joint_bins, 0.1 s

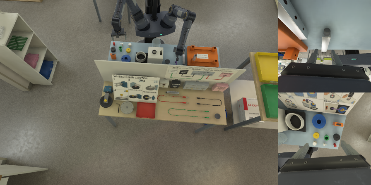R joints -15 4 -38 93 -16 77 -20, 372 -414 253, 0 0 -100, 0 -100 0, 110. L joints -6 56 0 77 -25 94 0, 430 198 58, -62 25 -74, -38 -92 0, 44. Torso joints 479. Base. Camera 1451 -338 1570, -36 3 -93, 12 99 -1

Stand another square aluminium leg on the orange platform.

128 128 128 128 128 128 128 255 129 130 128 128 128 126 128 101 128 128 128 128
